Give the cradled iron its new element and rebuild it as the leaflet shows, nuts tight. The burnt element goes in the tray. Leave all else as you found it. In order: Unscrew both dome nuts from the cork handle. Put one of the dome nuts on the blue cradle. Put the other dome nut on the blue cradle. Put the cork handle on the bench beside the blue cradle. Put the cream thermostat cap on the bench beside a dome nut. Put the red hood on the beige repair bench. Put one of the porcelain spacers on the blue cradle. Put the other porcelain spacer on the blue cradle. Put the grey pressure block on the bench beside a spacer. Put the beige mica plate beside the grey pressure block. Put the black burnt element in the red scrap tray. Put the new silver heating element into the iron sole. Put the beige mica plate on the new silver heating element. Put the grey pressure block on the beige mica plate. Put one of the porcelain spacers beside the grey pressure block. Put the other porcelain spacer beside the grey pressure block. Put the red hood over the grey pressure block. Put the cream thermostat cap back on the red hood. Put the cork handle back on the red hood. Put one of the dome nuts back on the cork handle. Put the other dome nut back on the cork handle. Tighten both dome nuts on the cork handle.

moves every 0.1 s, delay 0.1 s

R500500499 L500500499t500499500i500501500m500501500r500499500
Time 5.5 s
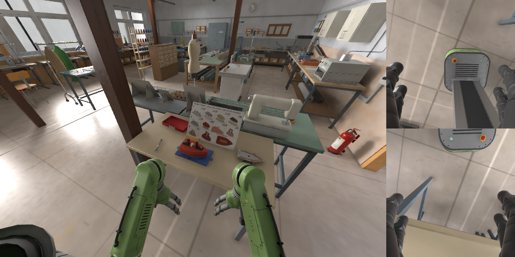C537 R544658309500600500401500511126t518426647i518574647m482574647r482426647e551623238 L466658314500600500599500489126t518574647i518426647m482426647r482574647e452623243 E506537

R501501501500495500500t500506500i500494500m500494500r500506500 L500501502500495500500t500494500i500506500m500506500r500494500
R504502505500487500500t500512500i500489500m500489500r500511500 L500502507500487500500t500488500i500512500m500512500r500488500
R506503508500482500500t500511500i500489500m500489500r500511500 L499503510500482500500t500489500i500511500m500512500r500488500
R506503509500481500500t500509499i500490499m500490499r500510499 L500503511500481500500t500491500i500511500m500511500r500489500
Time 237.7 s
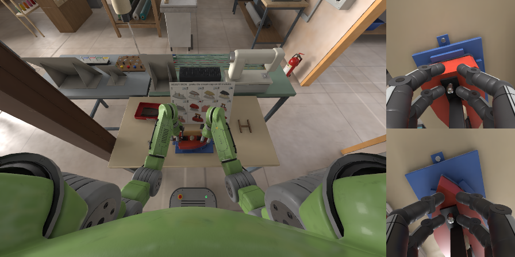C560 R520688339489599501483500401014t518485646i518515647m482516646r482484646e545637264 L478688340511599498516500599015t518516647i518484646m482484647r482516647e455640266 E500560

R497499509501440500500 L504500490500440500500
R496499507501442501500e494483519 L505500491500442500500
R496499504500454501500 L505500493500453500500
R496499502500468500500 L504501495500468499500
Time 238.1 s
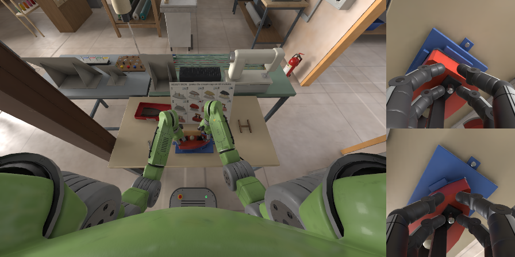C560 R519689343492599492566500425014t518485646i518515647m482516646r482484646e543631273 L479688336509599508434499575015t518516647i518484646m482484647r482516647e455644258 E500560

R498500501501484500500 L502500497499484499500
R499500500501495500500 L500500498499495500500
hold
R500499499
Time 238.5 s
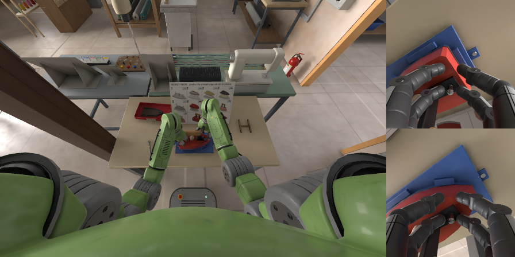C560 R518689344494599490585500447014t518485646i518515647m482516646r482484646e542629275 L480688335506599510415500552015t518516647i518484646m482484647r482516647e455644257 E500560

Rt500502500i500497500m500497500r500502500 Lt500497500i500503500m500504500r500497500
Rt500505500i500495500m500495500r500504500 Lt500495500i500505500m500506500r500495500
Ri500495500r500504500 Lt500495500r500495500
Rt500505500i500495500m500495500r500505500 Lt500495500i500505500m500506500r500495500
Rt500504500i500495500m500500499r500505500 Lt500495500i500505500m500501499r500499500
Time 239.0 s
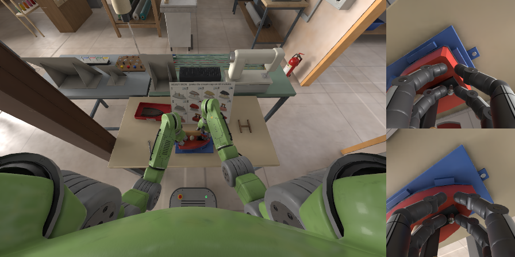C560 R518689344494599490585500447006t518489646i518511647m482513647r482486647e542629275 L480688335506599510415500553007t518511647i518488647m482488647r482513647e455644257 E500560

Rt500504500i500495500m500500499r500505500 Lt500495500i500505500
Rt500504501i500495500r500501500 Lt500496500i500505500
Rt500506497i500489495m500487496r500512495 Lt500497498i500506497m500509497r500491497
R501500498500504500500t500517490i500474484m500471486r500527485 L500499500500504500500t500487493i500520489m500524489r500477489
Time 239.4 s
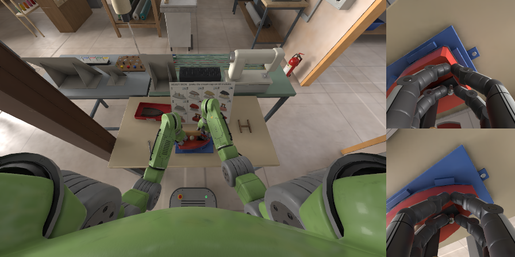C560 R518688344494599490585500447000t518493647i518507647m482514646r482489647e542629275 L480688335506599510415500553000t518506647i518492647m482487647r482513647e455644257 E500560

R504499496500524500500t500512493i500481489m500478491r500520490 L498499502500524500500t500492495i500512493m500517493r500485493
R506499493500547500500t500504497i500492496m500490496r500509496 L495499505500547500500t500499499i500502499m500507498r500494498
R505499491500558500500t500499499i500499498m500496498r500504498 L495499508501558500500
R504499489500560500500 L496499509501560500500t500499499i500502499r500494498
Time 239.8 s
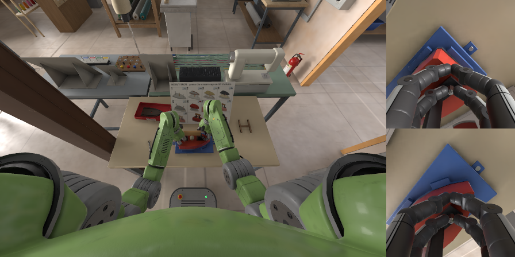C560 R519689343491599493562500421000t518494646i518505646m482511646r482490646e543631272 L479688336509599507438501578000t518506646i518494646m482490647r482511647e455643259 E500560

R502500489500560500500i500499499m500495498 L499499509500560500500
R500500489499561500500 L501500510500561500500
R497500490499561500500 L503500509500561500500
R495500491500558500500 L505499508501558500500
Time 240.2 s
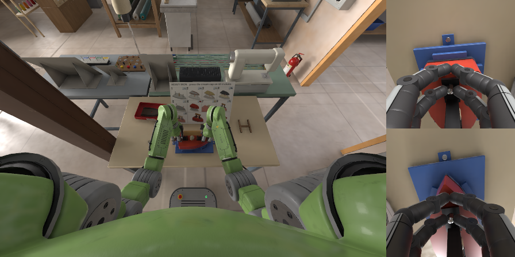C560 R520689339489599502477500403000t518492645i518506645m482511646r482488647e546637263 L478689340511599497522501598000t518507646i518493646m482489647r482511647e456639268 E500560

R496499493500547500500t500513494i500481490m500478490r500522489 L505499505501547500500
R497499495500532500500t500511495i500483492m500481491r500520491 L504499503501533500500
R498499497500517500500t500506497i500491495m500487494r500514494 L502499501500517500500t500501500i500500499m500505498r500496498
Rt500496500i500503499m500497498r500503498 Lt500505501i500495500m500500499r500501499
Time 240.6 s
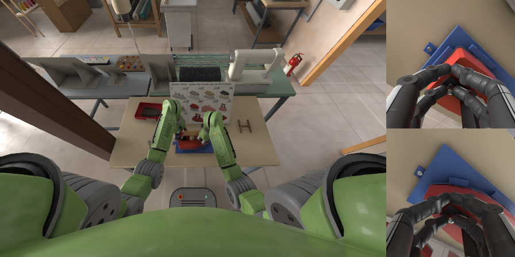C560 R519689336493599509420500439000t518494645i518504645m482510646r482490646e546640258 L480688343507599490580500561000t518507646i518493646m482489647r482511647e458635274 E500560

Rt500490501i500512501m500504500r500496500 Lt500508501i500492501m500496499r500504500
R501498499500495500500t500490501i500512502m500505500r500495500 L500499498501495500500i500492501m500496499
R503498502500474500500m500505501r500495500 L498499496501474500500t500504500m500496500r500504500
R505499505500452500500t500498501i500504501r500497501 L495499492500452500500m500498500
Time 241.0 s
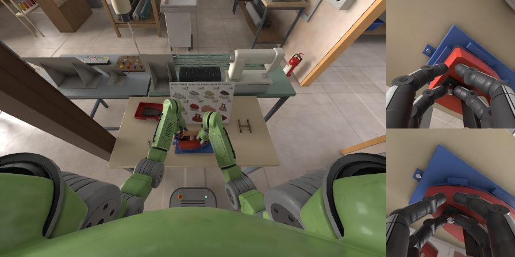C560 R519688336494599509419500441012t518485646i518513646m482513646r482487646e546640258 L480688343506599490581500559011t518514647i518487646m482486646r482514647e458635274 E500560

R505499508500442500500m500501500r500499500 L494499490500442500500r500501500
R503500509500440500500t500501500 L496500489500440500500
R501500509500440500500t500501500i500499500m500499500r500501500 L499500490500440500500
R499499509500439500500t500501500 L501500489500440500500
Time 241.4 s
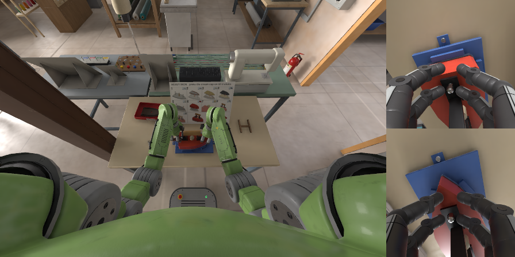C560 R520688339489599501484500401017t518483647i518517647m482516646r482484646e545637264 L478688340511599498516500599015t518515647i518485646m482484646r482516647e455640267 E500560

R497499508500440500500 L503500490500440500500
R496499507501442500500 L505500491500441500500
R495499505501454500500 L505500493500454499500
R496500503500468500500 L504501495500469499500
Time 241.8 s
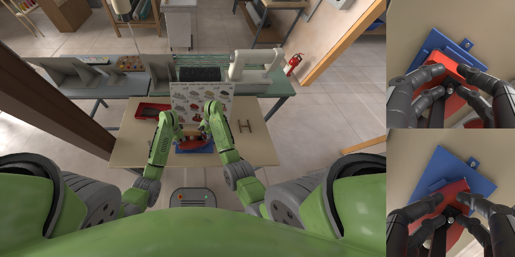C560 R519688343492599492566499425016t518484647i518516646m482515647r482485647e543631273 L479688336508599508434500575015t518515647i518485646m482484646r482516647e455644258 E500560

R498500500500483500500 L502500497500483500500
hold
hold
Lm500501500
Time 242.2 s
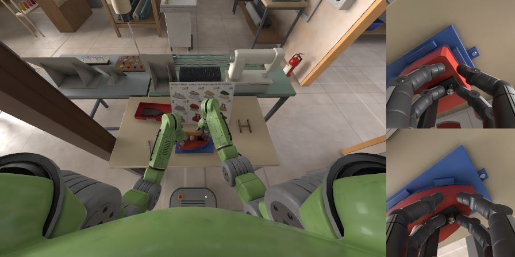C560 R518688344495599490585499448015t518484647i518516646m482515647r482485647e542630275 L480689335506599510415500552015t518515647i518485646m482484646r482516647e455645257 E500560

Rt500503500i500498500m500497500r500503500 Lt500497500i500502500m500503500r500497500
Rt500505500i500495500m500495500r500505500 Lt500495500i500505500m500505500r500495500
Rt500505500m500495500r500506500 Lt500495500m500505500r500495500
Rt500505500i500495500m500495500r500506500 Lt500495500i500505500m500505500r500494500
Rt500505500i500495500m500500499r500503500 Lt500495500i500505500m500506500r500499500
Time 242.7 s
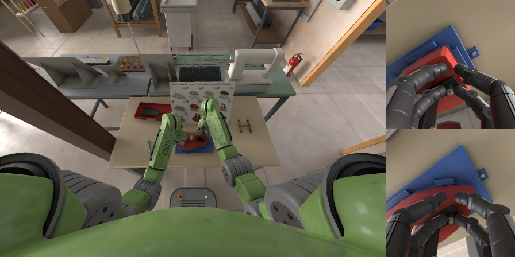C560 R518689344495599490585499447008t518489647i518512647m482512647r482487647e542630275 L480688335506599510415500553007t518511647i518488647m482487647r482513647e455645257 E500560

Rt500505500i500495500m500500499r500501499 Lt500495500i500505500m500501499
R500500499500504500500t500505500i500495500 L500500499500504500500t500496500i500505500m500501499r500500499
R503500496500525500500t500503499i500495498m500493498r500508497 L497500502499524500500t500497499i500505498m500509497r500491497
R506499493500547500500t500512493i500481489m500478490r500523489 L495500505499547500500t500487493i500519489m500523489r500476489
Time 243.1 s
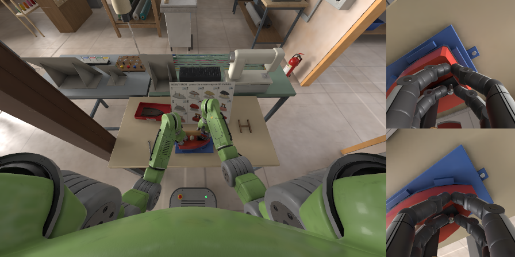C560 R518689344494599490584499445000t518494647i518508647m482513647r482488647e542630275 L480688335506599510416500555000t518506647i518492647m482488647r482513647e455645257 E500560

R506499491500558500500t500507496i500489494m500485495r500515494 L495500507500558500500t500492495i500512493m500516493r500484493
R505500490500559500500t500501499i500497499m500495499r500507498 L496500508501560500500t500499499i500503499m500507498r500493498
R503500489500560500500i500498499m500495498 L498499509500560500500i500502499
R501500489500561499500t500501499i500498499 L501499509500561500500t500499499
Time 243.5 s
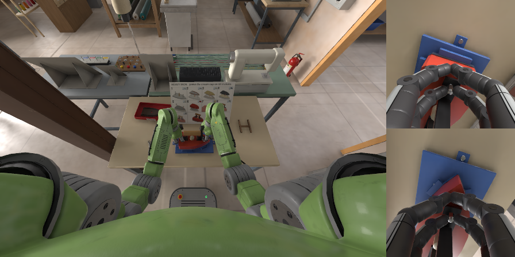C560 R520689341489599497522500402000t518494646i518506646m482511647r482489647e545635268 L478689338512599502478500598000t518506646i518494646m482489647r482511647e455642263 E500560

R498500490500560500500 L503500509501561500500
R496500490500558500500 L504500508501558500500
R496500492499547500500 L504500505501547500500
R496500495499533500500 L504500503501533500500
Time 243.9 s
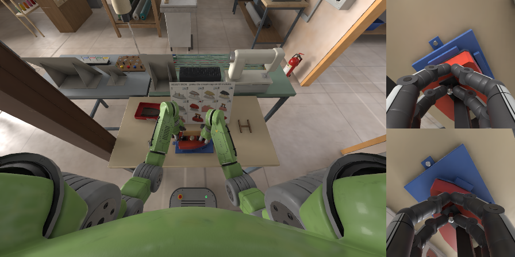C560 R519688337491599507439500421000t518494646i518507646m482512647r482489647e546640260 L479689342509599492561500579000t518506646i518493646m482488647r482511647e457637272 E500560

R498500497500517500500t500499499i500500499m500496498r500505497 L502500501500517500500t500501500i500500499m500505498r500496498
Rt500494500i500505500m500500499r500500498 Lt500506500i500495500m500500499r500501499
Rt500492501i500508501m500503500r500496499 L500499499t500508500i500492500m500497499r500504499
R500499499499495500500t500493501i500508501r500496500 L500499498501495500500i500492501m500496499
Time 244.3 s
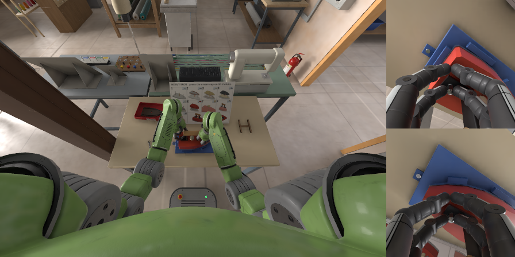C560 R518689336494599509418500443000t518492646i518508645m482512647r482488647e546641258 L480689343507599489582501557000t518508646i518492646m482488647r482512647e458635275 E500560

R503498502500475500500m500503500r500496500 L497498496501475500500t500504501m500496500r500504500
R505498506500453500500r500498500 L495499493500453500500m500498500
R505499508500442500500 L495499491500441500500r500501500
R503499508500439500500 L496500489500439500500
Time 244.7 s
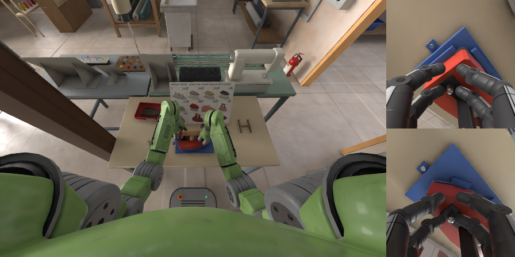C560 R519688337491599506442500418014t518485647i518515647m482515646r482484646e546639260 L479688342510599493557500582015t518515647i518485646m482484647r482516647e457637271 E500560

R501499509501439500500r500501500e497485520 L499499489500440500500
R499499509501439500500 L501500489500440500500
R497499508500440500500 L503500490500440500500
R495499507500442500500 L505500490499441500500
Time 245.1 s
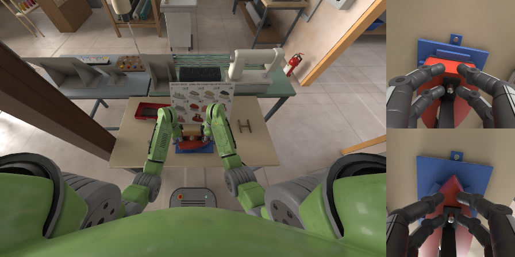C560 R520688341490599497528500404015t518485647i518516647m482516646r482484646e544634268 L478688338511599504472500596015t518516647i518485646m482484647r482516646e455642262 E500560

R495499506501454500500 L505500493499453500500
R496500503501468500500 L504501496500468500500
R499501500500483500500 L502501498500484500500
L501500498500495500500
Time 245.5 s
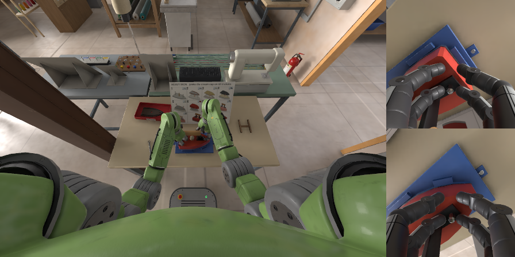C560 R518689343494599491582499443015t518485647i518516647m482516646r482485646e542629275 L480688335506599510417500556015t518516647i518485646m482484647r482516646e455644257 E500560

R500499499
Lm500501500
R500499499501502500500
R502499498501512500500 L500499499
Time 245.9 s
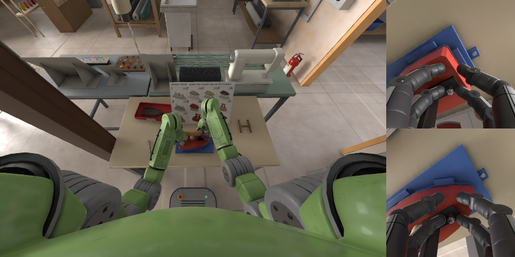C560 R518689344495599490585499447015t518485647i518516647m482516646r482485646e542629275 L480689335506599510415500552015t518516647i518485646m482484647r482516646e455645257 E500560

R504498496500523500500 L500498499
R504499495500529500500 L500499499
R503501495500528500500t500503500i500497500m500498500r500502500 Lt500496500i500502500m500503500r500498500
R502501497500517500500t500505500i500495500m500495500r500505500 Lt500494500i500505500m500505500r500495500
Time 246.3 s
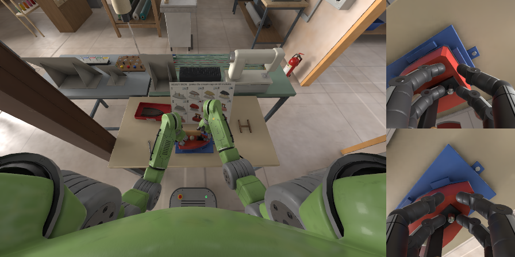C560 R519688343492599493567500426015t518485647i518516647m482516646r482485646e543631273 L480688335506599510415500553015t518516647i518485646m482485647r482516646e455645257 E500560

Rt500505500 L500500499t500494500m500505500
R500500499500501500500t500505500i500495500m500495500r500505500 Lt500494500i500505500m500506500r500495500
Rt500505500i500495500m500495500r500501500 Lt500494500i500505500m500503500r500500499
Rt500505500i500495500m500500499r500499500 Li500505500m500501499r500500499
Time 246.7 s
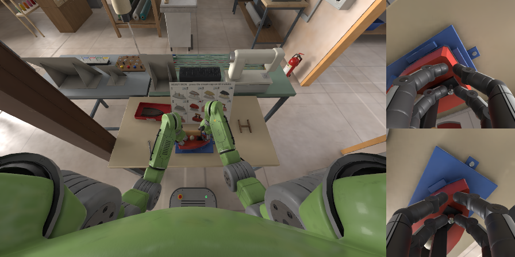C560 R520689342491599494554500416004t518490647i518511647m482512647r482488647e543632271 L480689335506599510415500553004t518509647i518489646m482488647r482513647e455645257 E500560

R500500498500503500500t500504500i500495500m500500499r500499500 L500500500500504500500i500505500
R501500496500519500500t500507497i500489495m500487495r500513495 L497500503500524500500t500495498i500506498m500508497r500493498
R502500493500537500500t500517489i500474484m500471485r500529484 L494500505500547500500t500492496i500509495m500513495r500488496
R502499492500546500500t500512493i500482489m500479490r500521490 L494500507500558500500t500496498i500504498m500508498r500494499
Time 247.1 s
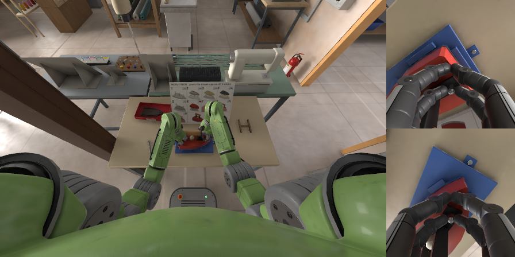C560 R520689342490599495545500410000t518494647i518507647m482511646r482489647e544633270 L479689336508599509423500564000t518506647i518493647m482488647r482513646e454644258 E500560

R501499491500548500500t500504497i500492496m500490496r500511496 L495499508500560500500i500504498m500507498r500495499
R499499491500548500500t500500499i500499499m500495498r500505498 L498499509500561500500t500497498i500504498
R498499492500547500500t500500499i500499499 L500500510501561500500
R497500492500547500500 L503500509501560500500
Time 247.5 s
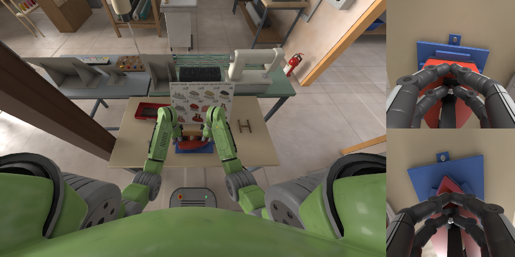C560 R520689339490599503477500403000t518494646i518506646m482510646r482489647e545637263 L478689339512599499500501600000t518505647i518492647m482489647r482512647e455641265 E500560

R496500493500546500500m500494498 L504500508501558500500i500504498
R496500495499536501500 L505500506500547500500t500497499
R497500497499524501500 L504500504500533500500i500503498
R498499498500512500500t500499500i500501499m500497498r500504498 L502499502501517500500t500501499i500501499m500504498r500498498
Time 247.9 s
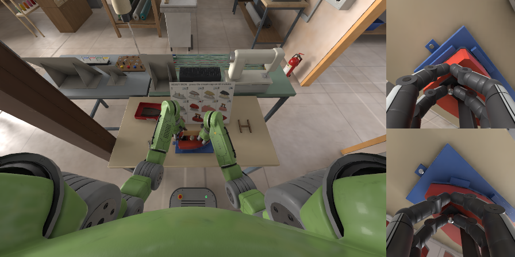C560 R519689336493599508424500435000t518493645i518507646m482511647r482489647e546640259 L479689343508599491573501569000t518505646i518492646m482489647r482512647e457636274 E500560

Rt500494501i500506501m500501500r500499500 Lt500507500i500496500m500499499r500501499
R500499499t500491501i500509501m500504500r500496500 L500499499t500511500i500493501m500496500r500504500
R501498500500495500500m500505500 L500499498500495500500i500493501m500496500
R503498502500474500500r500497500 L497498495500475500500m500496500r500504501
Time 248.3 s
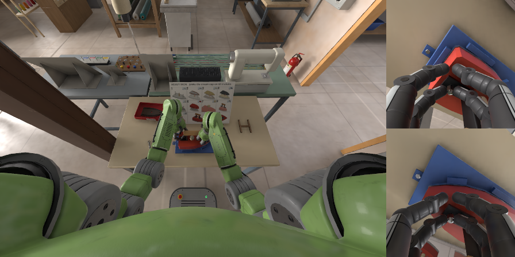C560 R518689336494599509417500444007t518488646i518511646m482512646r482487647e546640258 L480689343507599490582500557006t518511646i518489646m482487647r482513646e458635275 E500560

R505499505500452500500t500499500i500501500 L495499492500452500500t500501500m500498500
R505500507500442500500 L495499491500441500500r500501500
R503499508500440500500 L496500489500440500500
R501499509500439500500m500499500 L499499489500440500500
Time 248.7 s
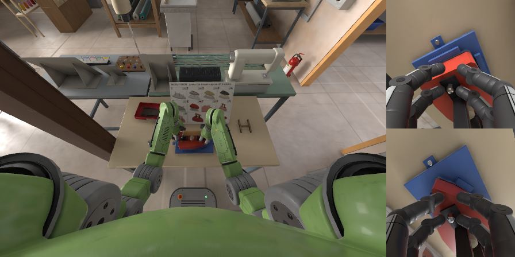C560 R520688338490599504462500408015t518484646i518516646m482516646r482484647e546638262 L478688341511599495537500593015t518516646i518485647m482484647r482516647e456639269 E500560

R499499509501439500500 L501500489500439500500
R497499509501439500500 L503500490500439500500
R496499508500442500500 L505500491500442500500
R495499505500454500500 L505500493500453500500
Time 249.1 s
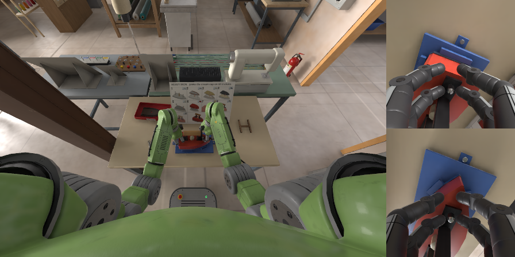C560 R520688342491599494548500413015t518484646i518516646m482515646r482484647e544633271 L478688337510599506451500587015t518516646i518484647m482484647r482516646e455643260 E500560

R496500502501468500500 L504501495499468500500
R498501500501483500500 L502501497499484500500
hold
hold
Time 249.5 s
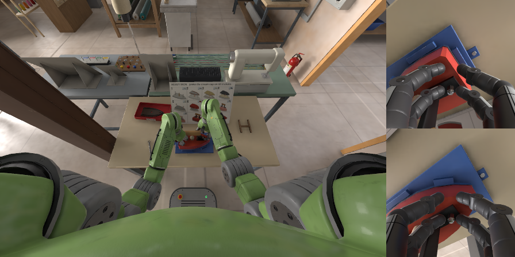C560 R518689344495599491585499447015t518484646i518516646m482515646r482484647e542630275 L480689335506599510415500553015t518516646i518484647m482484647r482516646e455645257 E500560

Rt500502500i500498500m500498500r500503500 Lt500498500i500503500m500503500r500498500
Rt500505500i500495500m500496500r500505500 Lt500495500i500506500m500505500r500495500
Rm500496500 Lm500505500
Rt500505500i500495500m500495500r500506500 Lt500495500i500506500m500506500r500495500
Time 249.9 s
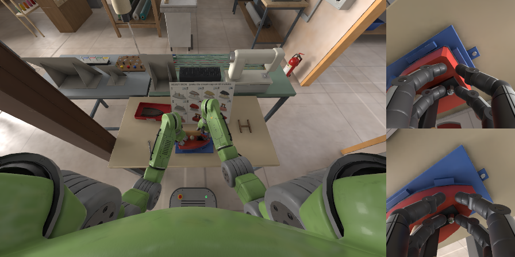C560 R518689344495599491585500447009t518487646i518513647m482513647r482486647e542630275 L480689335506599510415500553008t518512646i518488647m482486647r482513647e455645257 E500560

Rt500505500i500495500m500501500r500506500 Lt500495500i500506500m500506500r500499500
Ri500495500m500501500r500506500 Li500506500m500501500
R500500499t500505500i500495500r500501499 Lt500495500m500501499r500500499
Rt500503499i500495498m500492498r500508497 Lt500497498i500507496m500509496r500492497
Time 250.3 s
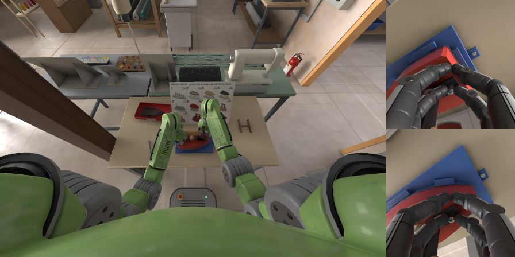C560 R518688344495599491585500447000t518493647i518508647m482514647r482489648e542630275 L480688335506599510415500553000t518508647i518494647m482488648r482513647e455645257 E500560

R501500498500504500500t500512493i500481489m500477489r500522488 L500500500500503500500t500487492i500521487m500524488r500477489
R503500496500525500500t500516490i500476485m500472486r500528485 L498500502500524500500t500492495i500513492m500516493r500485494
R506500493500547500500t500509495i500486492m500483492r500518491 L495499505500547500500t500499499i500503498m500507498r500495498
R506499491500558500500t500501500i500498499m500494498r500507498 L495499507500558500500m500506498
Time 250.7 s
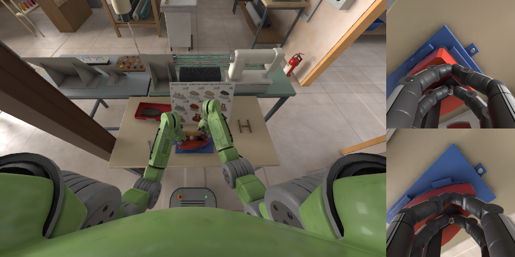C560 R519689343492599492569500428000t518495645i518505645m482511646r482491646e542631274 L479689336508599508430500572000t518506645i518495646m482490646r482511646e455644258 E500560

R504500489500560500500t500499500i500500499m500495498r500505498 L496500509501560500500i500503499
R502500489500560500500r500506498 L499500509501560500500r500494498
R500500489500560500500t500500499 L501500509500561500500
R497500490499560500500 L503500509500560500500
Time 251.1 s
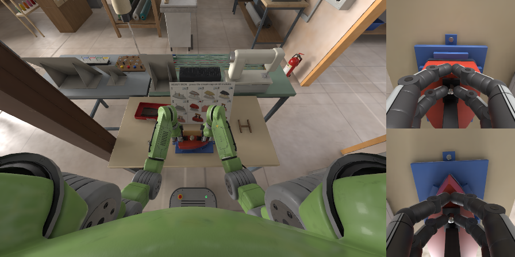C560 R520689339489599502488500401000t518493646i518507645m482512647r482489647e545637265 L478689340512599498511500599000t518508646i518494646m482490647r482512646e455641265 E500560

R495500490499558500500t500512493i500482490m500478489r500524488 L505500508500558500500
R495500492500547500500t500524485i500467477m500463476r500539474 L505500506501547500500
R496500495500533500500t500527481i500463471m500458469r500544467 L504500503501534500500
R498500497499517500500t500518489i500474482m500468480r500534478 L502499501501517500500t500501500i500500499m500504498r500497499
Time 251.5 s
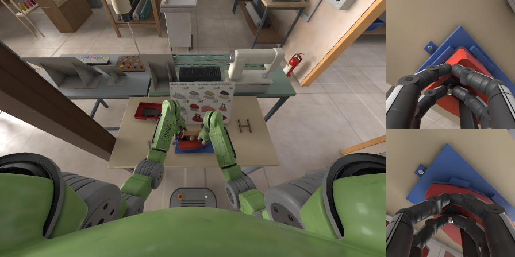C560 R519689336493599509423500436000t518495644i518504644m482510646r482490647e546640258 L479689343507599490577501564000t518508646i518494646m482489647r482511646e457636274 E500560

Rt500501498i500495497m500488494r500513493 Lt500505500i500494500m500499499r500501499
R500499499500500501500t500488502i500512503m500504501r500496500 Lt500508501i500490501m500496500r500504500
R501498499500495501500t500487502i500515503m500506501r500494500 L500499498500495500500m500496500r500504500
R503498502500474500500i500513503m500506501r500494500 L498498495500474500500m500496500r500504501
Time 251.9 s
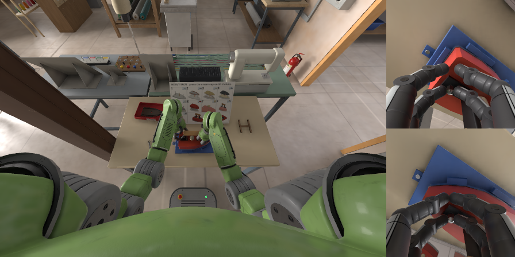C560 R519689336493599509418500443004t518488645i518509645m482512646r482488646e546641258 L480689343506599490582500557010t518514646i518488646m482487647r482513646e458635274 E500560

R505499505500452500500t500496501e499490511 L495498492500452500500t500501500i500498500m500498500
R505499508500442500500t500500501i500501501m500501500r500499500 L494499491500442500500r500501500
R503499509501440500500 L496500490500440500500
R501499509501440500500t500502500i500499500 L499500489500440500500
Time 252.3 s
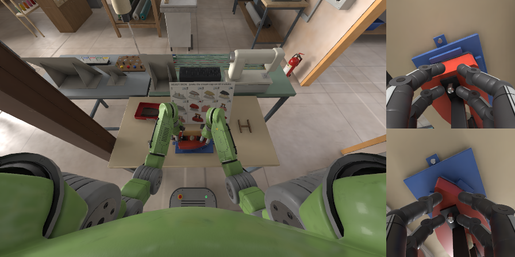C560 R520688339489599502473499404020t518482647i518518647m482516647r482484646e545637262 L478688341511599497527500596015t518516647i518485647m482484647r482516647e456639269 E500560

R499499509501440500500i500499500 L501500489500440500500
R497499508500439500500 L503499490500439500500
R496499508500442500500i500499500 L505500491500442500500
R496500506501454500500 L505501493500454500500
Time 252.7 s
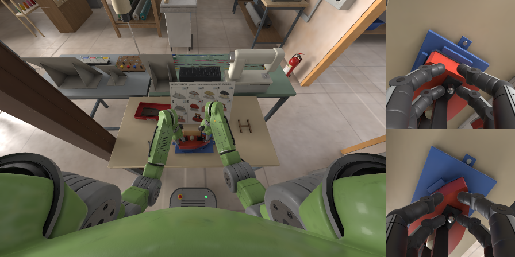C560 R519688342491599493558499418018t518483646i518517647m482516647r482484646e544633271 L479688337510599507442500582015t518516646i518485647m482484647r482516646e455643260 E500560

R496501502501468500500t500501500i500498499 L504501495500468500500
R498500500501483500500 L502501497500483500500
Ri500499500 L501500499
Lm500501500
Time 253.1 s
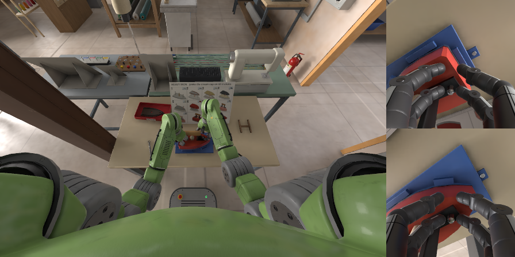C560 R518689344495599491585500448015t518484646i518516646m482516647r482484646e542629275 L480689335506599510415500552015t518516646i518485647m482484647r482516646e455645257 E500560

hold
Rt500502500i500497500m500497500r500502500 Lt500497500i500503500m500503500r500498500
Rt500505500i500494500m500495500r500505500 Lt500495500i500505500m500505500r500495500
Rm500495500 Li500505500
Rt500505500i500494500m500494500r500505500 Lt500495500i500505500m500506500r500495500
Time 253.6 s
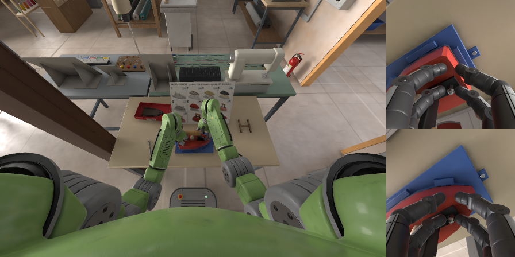C560 R518689344495599491585500447009t518488646i518512647m482513647r482486647e542630275 L480689336506599510415500553008t518512647i518488647m482485647r482514647e455645257 E500560

Rt500505500i500494500m500494500r500505500 Lt500495500i500505500m500506500r500500499
Ri500494500m500499500r500501500 Lt500495500i500505500m500506500r500500499
R500501499500504500500t500505500m500500499r500500499 L499500500500504500500t500496500i500505499m500507499
R502501496500525500500t500503498i500494496m500491496r500509496 L497501503499524500500t500499500i500502499m500503499r500499500
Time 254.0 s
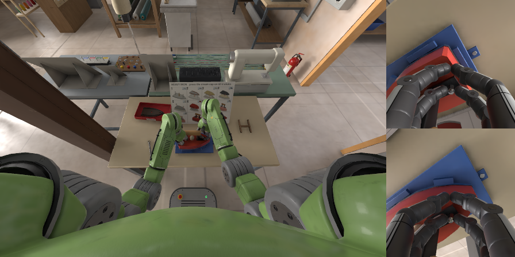C560 R518688344495599491585500447000t518492647i518506647m482512648r482488647e542629275 L480689336506599510415500553000t518507647i518493647m482489648r482514647e455645257 E500560

R505501493500547500500t500513493i500479488m500476489r500523489 L494501506499547500500t500492496i500513494m500514493r500486495
R505500491500558500500t500508496i500487493m500483494r500516494 L494501507500558500500t500497498i500506497m500506497r500494498
R503500490500560500500t500501499i500496498m500493498r500506498 L495500508501560500500i500505498
R501500489500560500500i500497499 L497500509500560500500m500506498
